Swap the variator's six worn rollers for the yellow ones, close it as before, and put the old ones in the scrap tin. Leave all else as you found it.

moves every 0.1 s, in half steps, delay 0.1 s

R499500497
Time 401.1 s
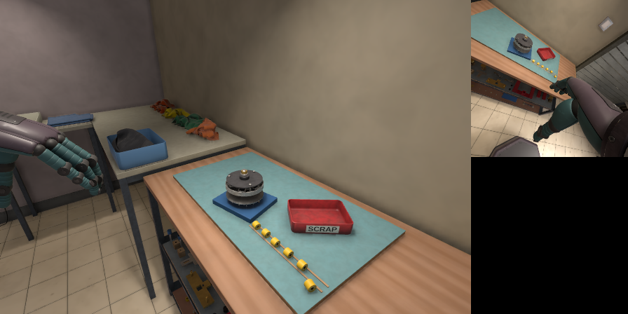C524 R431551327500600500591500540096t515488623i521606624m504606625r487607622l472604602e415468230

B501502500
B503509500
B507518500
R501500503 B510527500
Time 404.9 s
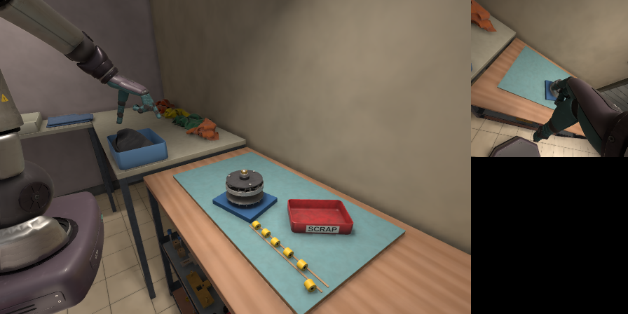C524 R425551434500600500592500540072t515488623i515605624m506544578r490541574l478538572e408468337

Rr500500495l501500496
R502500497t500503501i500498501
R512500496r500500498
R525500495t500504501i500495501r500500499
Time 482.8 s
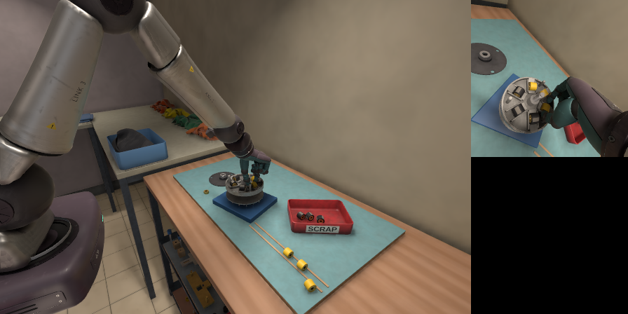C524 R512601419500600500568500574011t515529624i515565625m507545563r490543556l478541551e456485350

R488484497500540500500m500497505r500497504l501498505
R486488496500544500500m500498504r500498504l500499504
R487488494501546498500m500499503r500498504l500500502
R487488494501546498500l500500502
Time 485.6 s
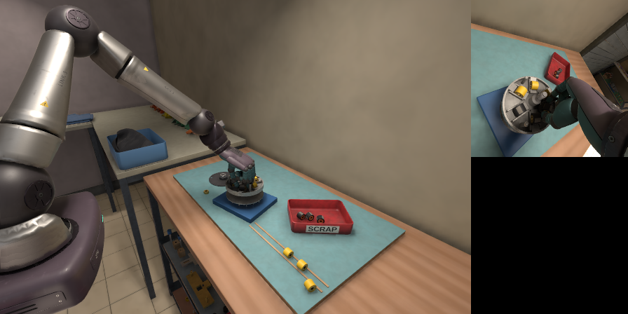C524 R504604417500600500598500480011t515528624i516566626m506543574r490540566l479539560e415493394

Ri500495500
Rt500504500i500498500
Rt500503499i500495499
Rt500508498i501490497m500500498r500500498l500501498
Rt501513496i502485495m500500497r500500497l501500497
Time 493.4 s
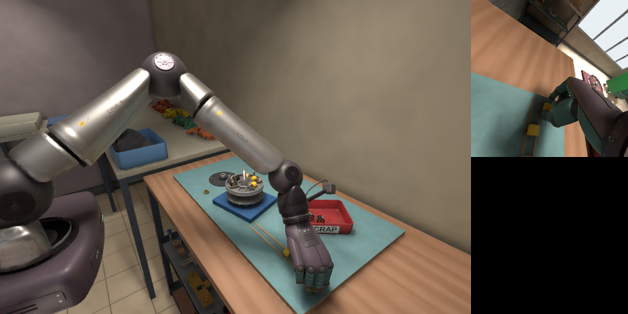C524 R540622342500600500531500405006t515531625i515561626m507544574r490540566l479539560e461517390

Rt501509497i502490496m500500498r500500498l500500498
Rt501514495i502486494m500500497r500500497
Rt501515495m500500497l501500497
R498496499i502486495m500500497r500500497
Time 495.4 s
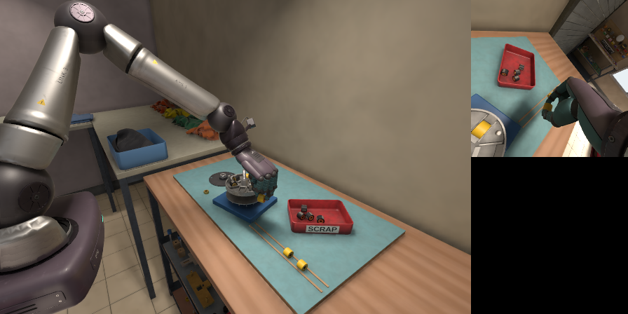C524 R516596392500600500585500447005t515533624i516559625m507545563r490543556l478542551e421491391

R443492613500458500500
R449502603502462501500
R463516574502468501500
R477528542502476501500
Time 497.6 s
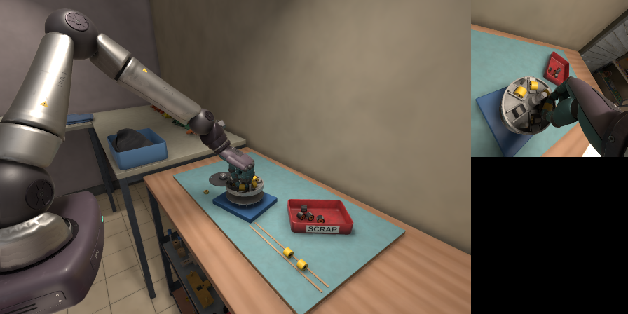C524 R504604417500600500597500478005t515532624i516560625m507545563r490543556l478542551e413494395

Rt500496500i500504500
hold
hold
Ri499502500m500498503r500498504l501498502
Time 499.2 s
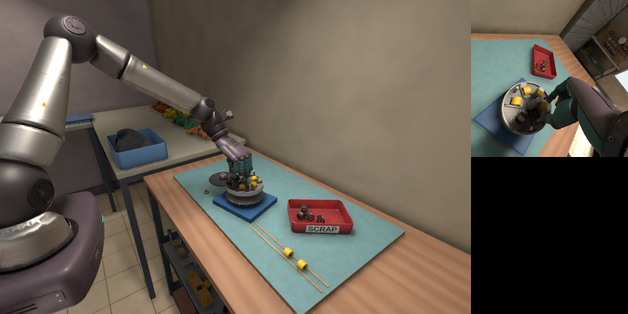C524 R502597419500600500583500444012t515528624i515566626m506543574r490541566l478539559e410496397

R488496507500546500500
R488496507500544500500
R487496508500544500500
R487496508500546500500
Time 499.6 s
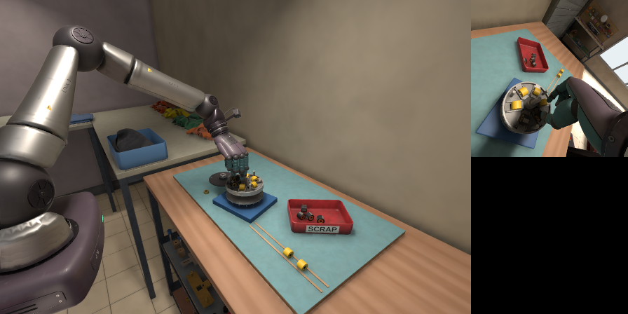C524 R500596420501600500566500425012t515528624i515566626m506543574r490541566l478539559e411501401

R487498508500546500500
R488502507502546501500
R491504506502546501500
R494506501500538500500
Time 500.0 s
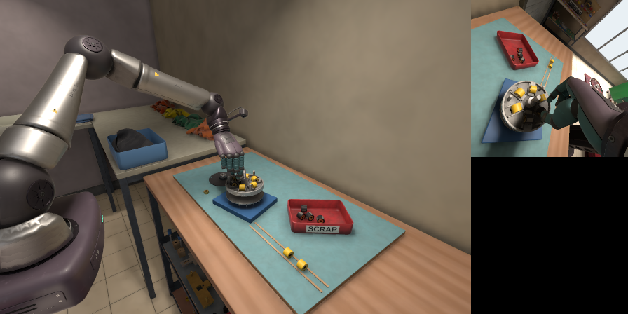C524 R498596422501600500544500410012t515528624i515566626m506543574r490541566l478539559e413506405

hold
hold
hold
hold
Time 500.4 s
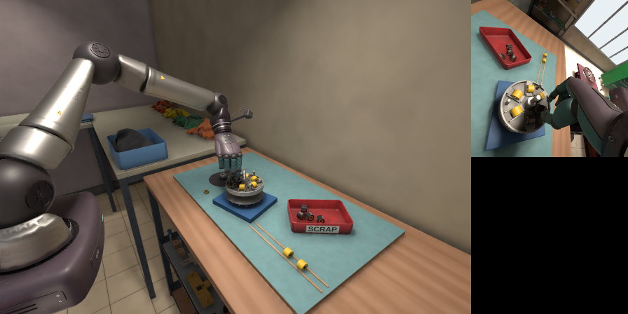C524 R497597422501600500532499405012t515528624i515566626m506543574r490541566l478539559e416509407

R499512497502500501500
R499526497
R499534497
R498534499
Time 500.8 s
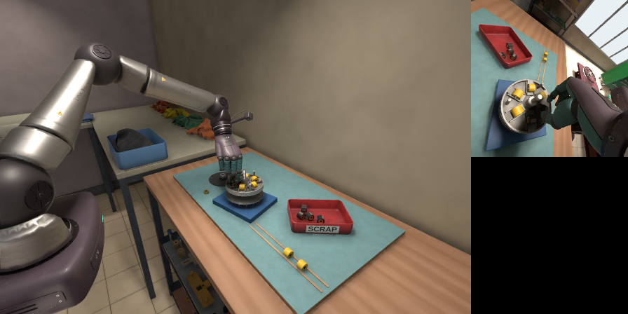C524 R498600422500600500532500405012t515528624i515566626m506543574r490541566l478539559e416510407

R498524499
hold
hold
Rt500504500i501494500
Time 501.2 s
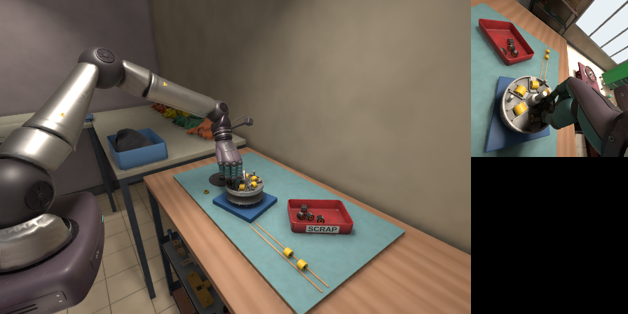C524 R497604423500600500532500405012t515528624i515566626m506543574r490541566l478539559e417512408

hold
Rt500504500i501494500
R499498497t500504500i500499499
Rt500501500
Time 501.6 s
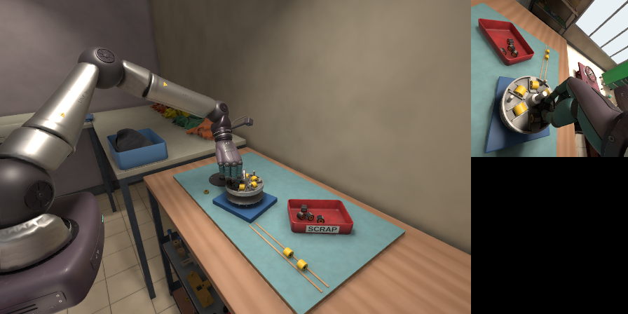C524 R497604422500600500532500405006t515531624i516562626m506543574r490541566l478539559e417512408

Rt500504499i500493498r500500499
R499498497500502500500t501509497i502487497m500500497r500500497l501501498
Rt501513495i502483495
R499496497i502485495m500500497r500500497l501501497
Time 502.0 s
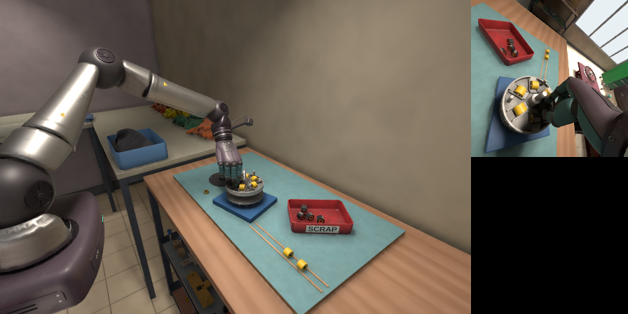C524 R497604422500600500531500405004t515532624i516560625m506544573r490541565l479539558e417512408

R499478497t501514496m500500497r500500497
R501454498500498500500m500500497r500500497l500500498
R513424494500496500500m500500497r500500497l500500498
R528408490500492500500
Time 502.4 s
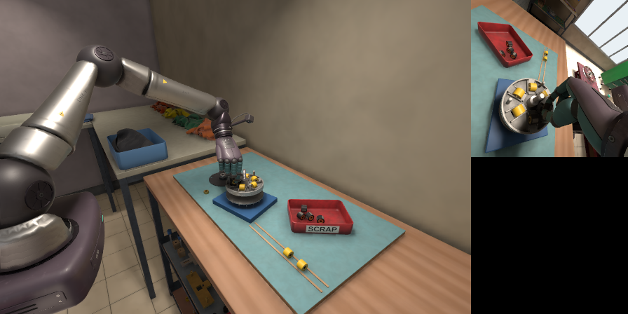C524 R498600422500600500531500405004t515532624i516559625m507544569r490541561l479540555e417511408

R561414480500490500500m500500497r500500497l500501498
R592434469500490500500
R616464461500490500500
R628492457500488500500m500500497r500501498l500501498
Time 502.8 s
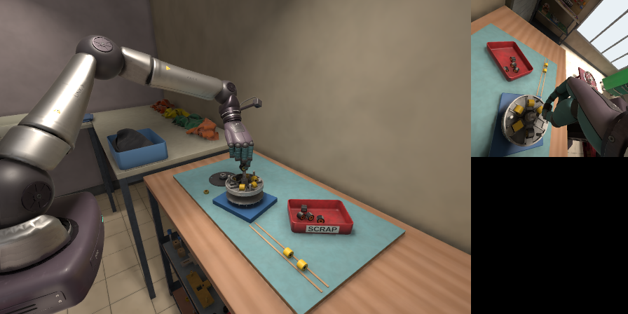C524 R508587419500600500536500407004t515533624i516559625m507544566r490541558l479541553e420506404

R634514456501488498500
R634530456501488498500
R631540457501488498500m500501499r499501499
R627550459500486500500
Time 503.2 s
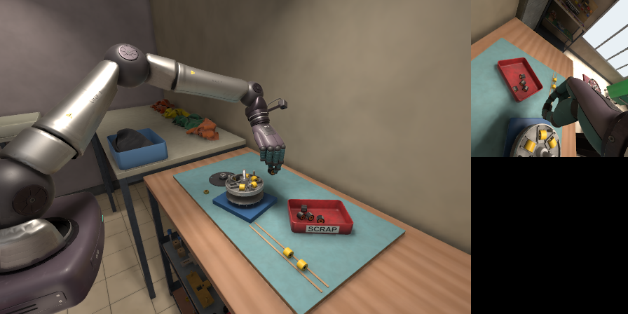C524 R530589413500600500542500409004t515533624i516559625m507544563r490542557l478542551e436511403

R624558460501486498500
R622564460501488498500
R613570462501488498500
R601572466501488498500
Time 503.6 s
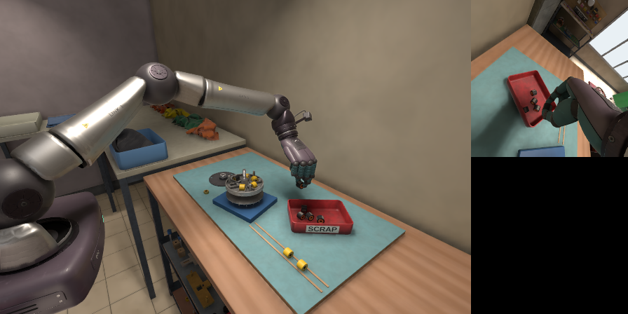C524 R551599407500600500549500413005t515533624i516559625m507545563r490542556l478542551e452522400

R577568474501490498500
R550558482
R525536490501496498500
R511518495
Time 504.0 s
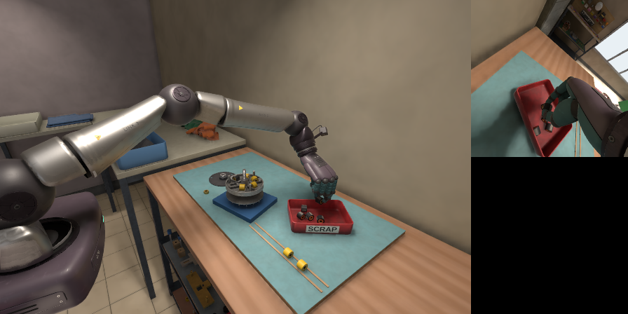C524 R563610403500600500553500415005t515533624i516559625m507545563r490542556l478542551e465534395

hold
hold
hold
hold
R498510496
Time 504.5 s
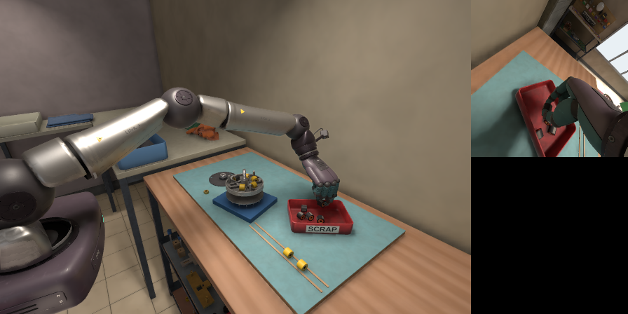C524 R564611403500600500554500416005t515533624i516559625m507545563r490542556l478542551e466536395

R498524496
R498538496
R499544497
R499542497
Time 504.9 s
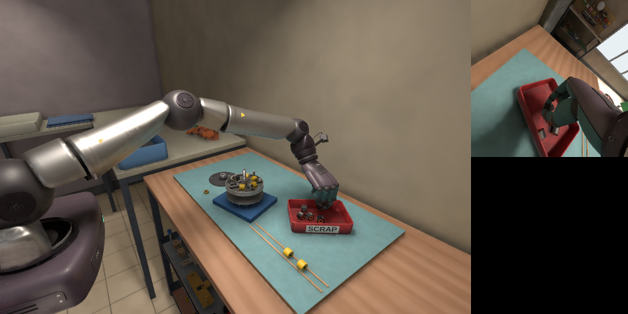C524 R564615402500600500554500416005t515533624i516559625m507545563r490542556l478542551e466538395

R499536497t501511497i502490497
Rt500504499i501496499
R498510499t500499500i500501500
Rt500497500i499503500
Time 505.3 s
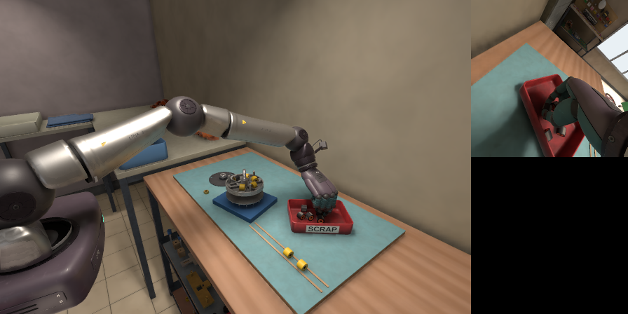C524 R564621402500600500554500416005t515532624i516560626m507545563r490542556l478542551e467541395

Rt500495500i499504500
hold
Rt500498500i500503500m500500502r500499502l500499501
Rm500500504r501497503l500499504
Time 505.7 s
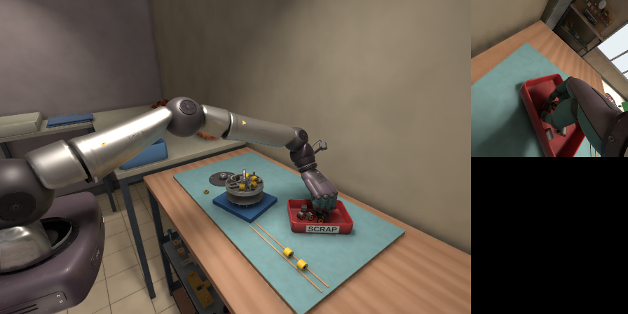C524 R564621403500600500554500416012t515527624i515564626m507545563r490542556l478542551e467542395

R499494497m500499504r500499506l500499503
R498478496i500501500m499499507r500499504l501499505
R496458492m499500504r500499503l501499504
R485446471m500501504r500500502l501499504
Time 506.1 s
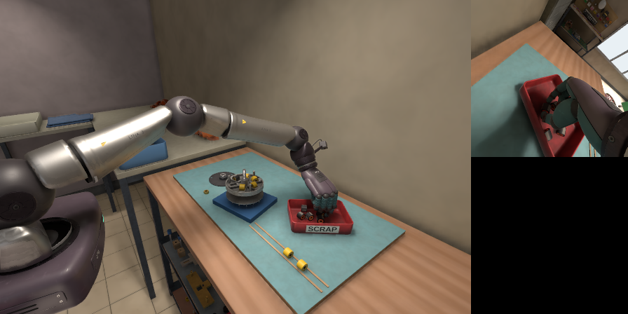C524 R564619402500600500554500416012t515527624i515566626m506544569r490540562l478540556e467541395

R470444444m500500502r500500502
R453452414500502500500m500500502r500500502
R442464395m500500502r500500502l500500501e447412508
R435478383m500500502
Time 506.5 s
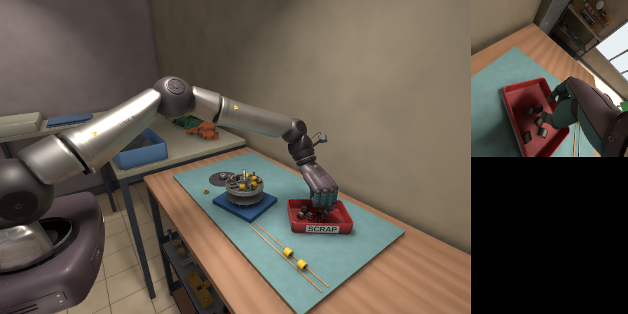C524 R559611393501600500553500415013t515527624i515566626m506544572r490539564l479539559e462530396

R431488378500502500500r500501501
R431498376500504500500r500501501
R431506378m500500501
R435516383499504502500
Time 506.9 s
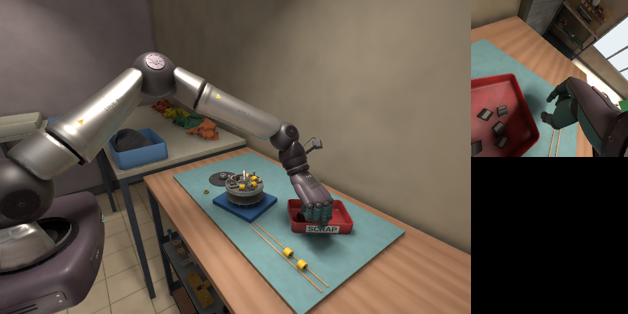C524 R549609374501600501552500415013t515527624i515566626m506544574r490540566l479539560e454517396

R440522394
R456530418
R470532444
R484526470
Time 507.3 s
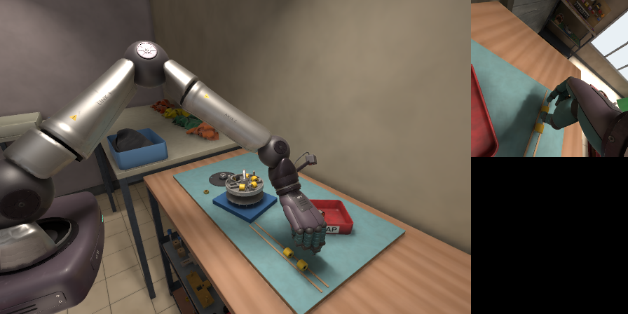C524 R540613358500600500551500414013t515527624i515566626m506544574r490540566l479539560e451511394

hold
R496504495
hold
hold
hold
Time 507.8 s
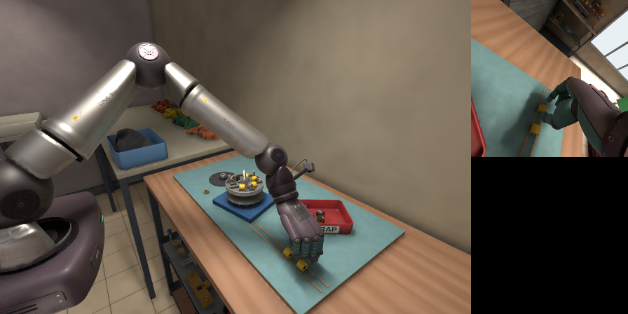C524 R538616356500600500551500414013t515527624i515566626m506544574r490540566l479539560e452512394

R499512497500498500500
R501524496500496500500
R501532496
R501532496500496500500
R499522497
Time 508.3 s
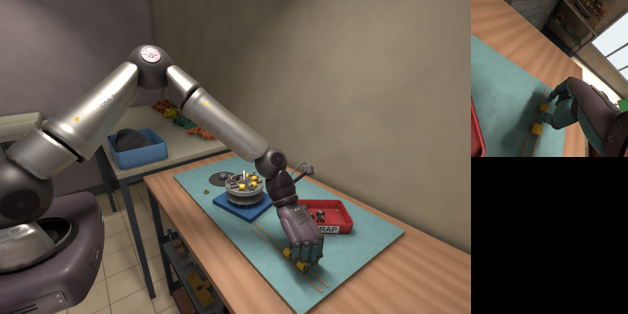C524 R538619356500600500552500415013t515527624i515566626m506544574r490540566l479539560e453513394

hold
hold
Rt500505500i500494500
hold
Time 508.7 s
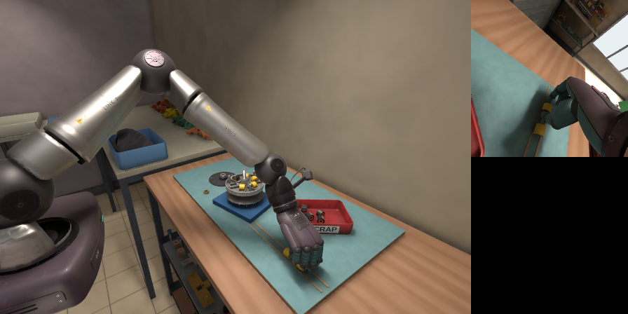C524 R538622356500600500553500415013t515527624i515566626m506544574r490540566l479539560e454515395

Ri500494500
Rt500504500i501493500
Rt500502500i501495499
Rt501507498i502491497m500500498r500500498l500500498
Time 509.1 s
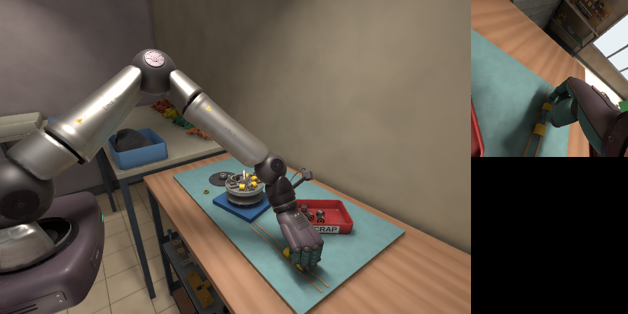C524 R538622356500600500553500415006t515531624i515561626m506544574r490540566l479539560e454515395

Rt501513495i502487494m500500497r500500497
Rt501515495i502487495l501500497
R498496499t501516495i502486495m500500497r500500497
R497480501m500500497r500500497l501501498
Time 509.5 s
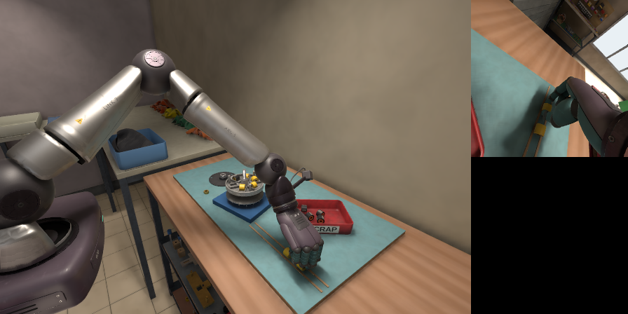C524 R538622356500600500553500415004t515532624i516559625m506544572r490540563l479539557e454515395

R494458506500502500500m500500497l501500498
R481438528501506498500t502514496m500500497r500500497l500500498
R464426555501508498500
R449426581500510500500m500500497r500501497l500500498
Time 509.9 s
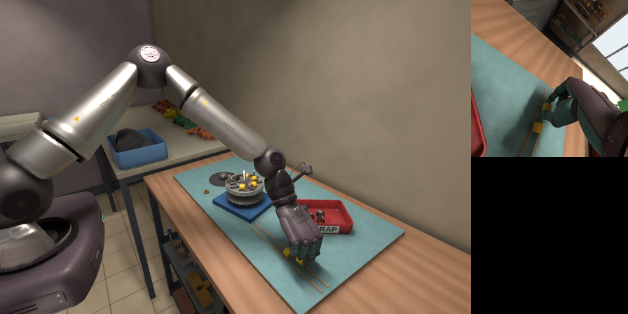C524 R538617357500600500552500415004t515533624i516559625m507544569r490540561l479540555e451512394

R438432598500510500500
R433442606500512500500m500500497r500501498l500501498
R430450610502512501500
R429456611502512501500m500500497r499501498
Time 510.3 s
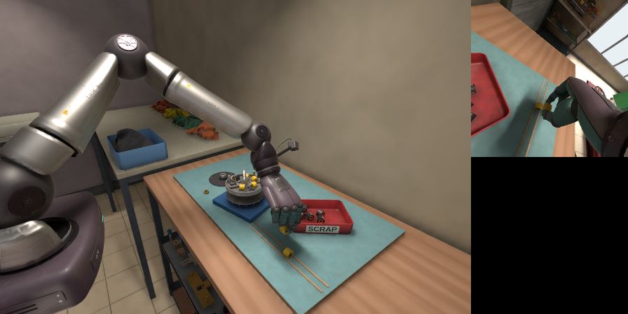C524 R529606372501600500547499412004t515532624i516559625m507544566r490541558l479540553e438506398

R427462612501512503500
R425466614499512502500m500501498r499501499l500501499
R424468615500512500500
R425474618500510500500
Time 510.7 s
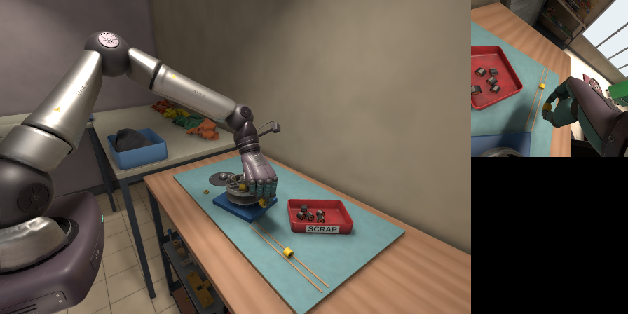C524 R517599391500600500541500409004t515532624i516559625m507544563r490542556l478541552e426505402

R426478617502510501500
R428488613502510501500
R432496604502510501500
R446508582500508500500
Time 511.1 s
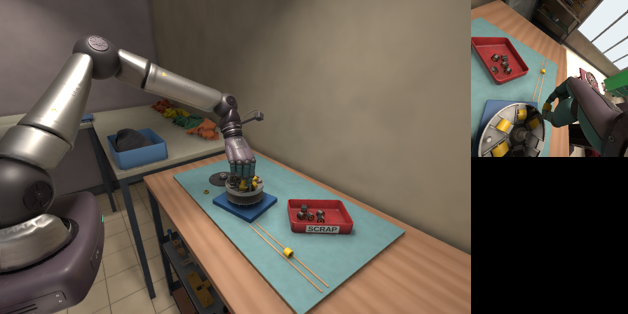C524 R505595410501600500535500406005t515532624i516559625m507545562r490542556l478542551e418507405

R462518554499506502500
R480518527
R491510511502502501500
hold
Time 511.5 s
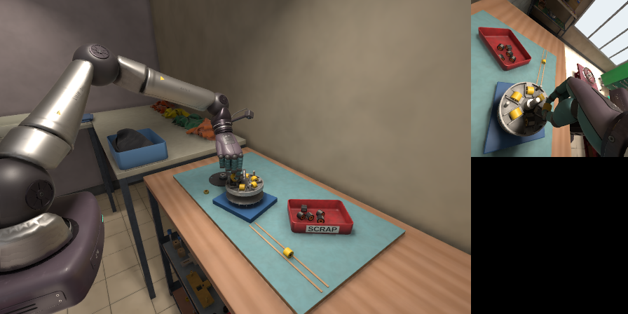C524 R498598422500600499532499405005t515532624i516559625m507545562r490542556l478542551e415511408

hold
hold
R499510497500502500500
R499520497500504500500
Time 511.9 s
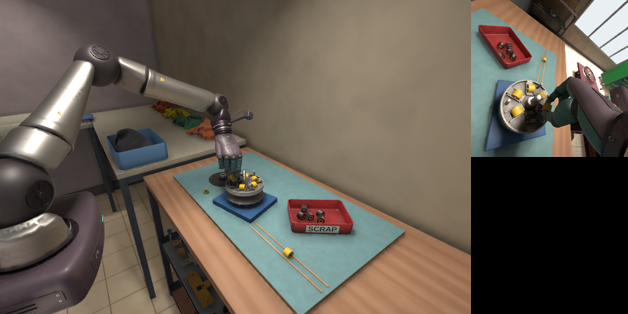C524 R497598422500600500531500405005t515532624i516559625m507545562r490542556l478542551e415511408

R499528497
R499528497500504500500t503515495r500501500
R498520496
hold
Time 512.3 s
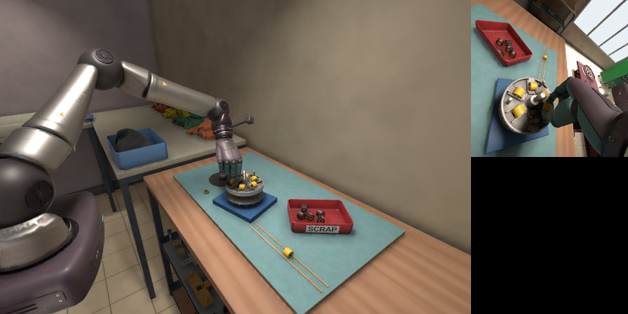C524 R497603422500600500529500404005t516532624i516559625m507545562r490543556l478542551e416513409

hold
R499500497
hold
hold
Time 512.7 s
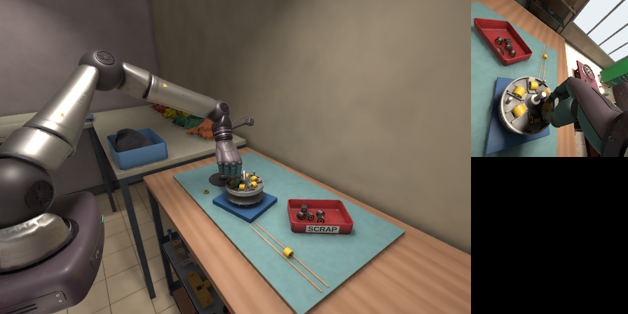C524 R497603422500600500529500404005t516533624i516559625m507545562r490543556l478542551e416514409

Rt501507498i501493498
Rt499500500i500499500
Rt500498500i500502500
Rt500496500i500504500
hold
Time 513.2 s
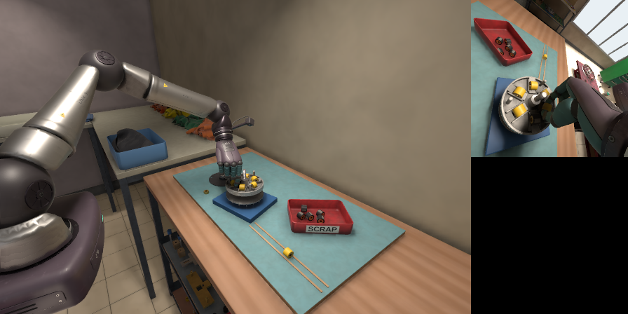C524 R497604422500600500529500404007t516531624i516561626m507545562r490543556l478542551e416514409

hold
Ri500503500m500499505r500498503l500499501
Rt499500500i499502500m500499504r500497504l501498505
R499490497m500499508r500498506l500499504
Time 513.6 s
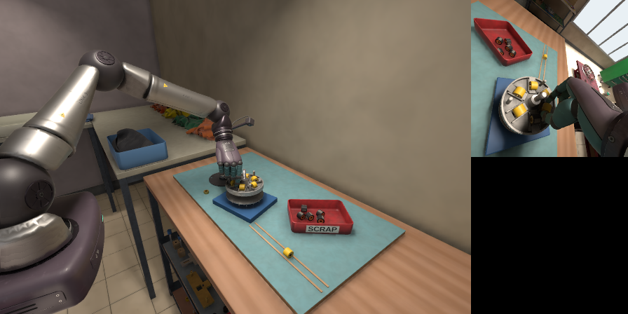C524 R497604422500600500529500404011t516528624i516564626m507545563r490542557l478541551e416514409

R499474497m500500504l500499503
R498464499500506500500l500500502
R499466502500516500500m499500502r500500502
R501476506500528500500r500500502l501500502
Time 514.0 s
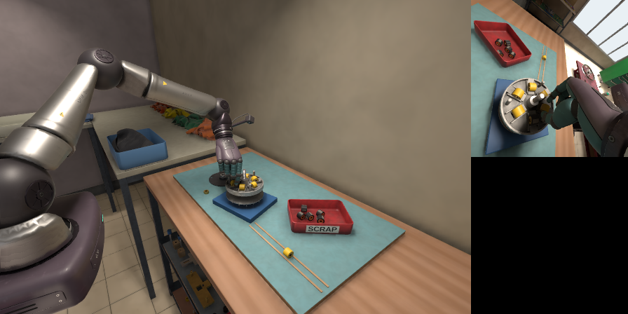C524 R497601422500600500528500404012t515528624i515566626m507544570r490540562l478540556e416513409

R503484507500538500500m500500502r500500502
R503490509500544500500m500500502r500500502l500500502
R502492511500546500500m500500502r500500502l500500502
R502494511500546500500m500500502
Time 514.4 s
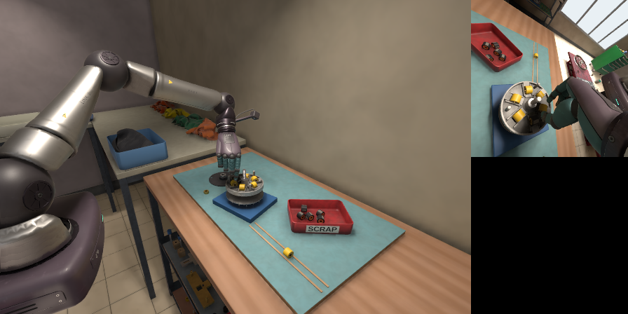C524 R498597424500600500510500400012t515528624i515566626m506544572r490540565l478540558e420515409

R501494513500546500500m500500502
R502494511500546500500
R501494513502544501500
R501496513502544501500
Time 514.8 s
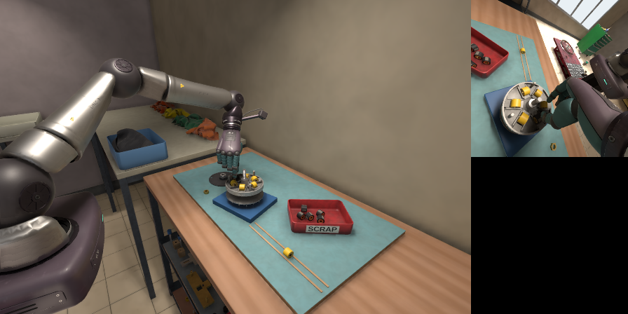C524 R498597426501600499483500401012t515528624i515566626m506543574r490540566l478540559e428520410

R501496513502546501500
R502496511500546500500
R502498511500546500500
R502500511500546500500
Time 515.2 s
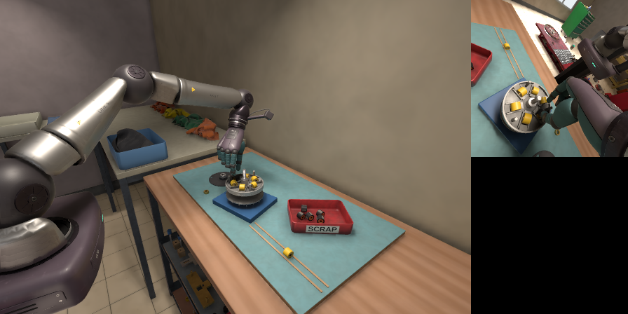C524 R499596429500600500459500409012t515528624i515566626m506543574r490540566l478540559e435523409

R502504508502546501500
R501506506502538501500
hold
R498500499500510500500
